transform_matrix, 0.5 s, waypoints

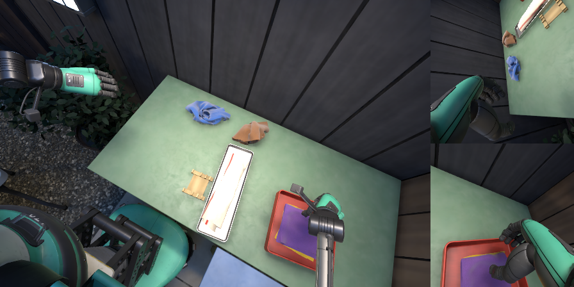R 482 -588 889, 1 -1 -100, 87 -50 2, 52, tips 15 14 124, 21 80 126, 4 81 126, -13 81 121, -27 82 109. L 467 196 1029, 44 23 -87, -46 89 1, 51, tips 15 -14 124, 21 -80 125, 4 -80 125, -13 -80 121, -27 -83 109. Base. Camera 238 -305 1560, 41 15 -90, 45 -89 5
right matrix: 0.501 0.865 0.010 0.482 0.865 -0.501 -0.012 -0.588 -0.005 0.015 -1.000 0.889; gripper: 0.052; thumb: 0.015 0.014 0.124; index: 0.021 0.080 0.126; middle: 0.004 0.081 0.126; ring: -0.013 0.081 0.121; little: -0.027 0.082 0.109
left matrix: -0.771 -0.464 0.436 0.467 -0.401 0.886 0.234 0.196 -0.494 0.006 -0.869 1.029; gripper: 0.051; thumb: 0.015 -0.014 0.124; index: 0.021 -0.080 0.125; middle: 0.004 -0.080 0.125; ring: -0.013 -0.080 0.121; little: -0.027 -0.083 0.109
base: 0.000 0.000 0.000

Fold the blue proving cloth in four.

right matrix: 0.037 0.987 0.158 0.546 0.999 -0.037 0.002 -0.436 0.008 0.158 -0.987 0.941; thumb: 0.015 0.013 0.124; ring: -0.013 0.080 0.121
left matrix: -0.771 -0.464 0.435 0.467 -0.401 0.886 0.234 0.196 -0.494 0.006 -0.869 1.029
